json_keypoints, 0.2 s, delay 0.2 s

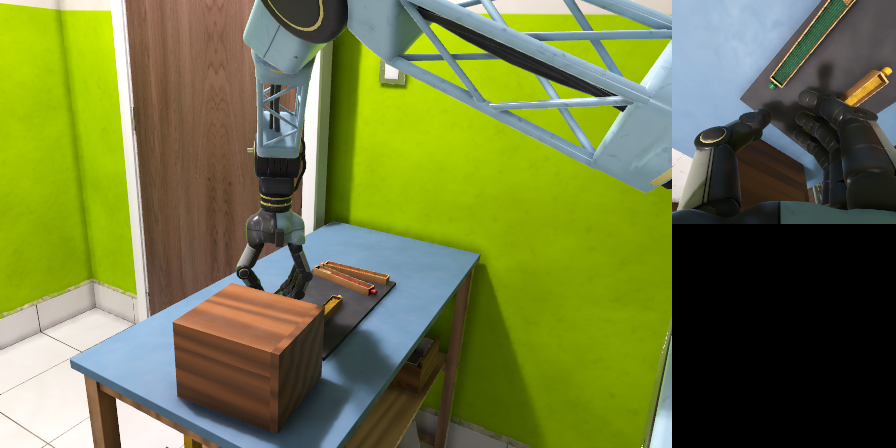R 815 -166 862, 1 0 -100, -63 -78 -1, 33, tips 0 -29 176, 30 27 178, 0 27 179, -30 27 178. Camera 193 476 1315, 56 -76 -32, -79 -61 5
{"arm": {"points": [813.4, -166.9, 981.7, 831.1, -145.8, 862.0, 798.1, -187.0, 861.5], "thumb": [0.0, -29.2, 176.0], "index": [30.3, 26.6, 178.4], "middle": [0.0, 27.0, 178.5], "ring": [-30.3, 27.1, 178.0]}}

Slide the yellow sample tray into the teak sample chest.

{"arm": {"points": [767.1, -254.8, 983.5, 791.9, -244.8, 863.5, 742.7, -265.2, 863.5], "thumb": [0.0, -29.6, 176.2], "index": [30.3, 26.7, 178.3], "middle": [0.0, 27.1, 178.5], "ring": [-30.3, 27.2, 177.9]}}
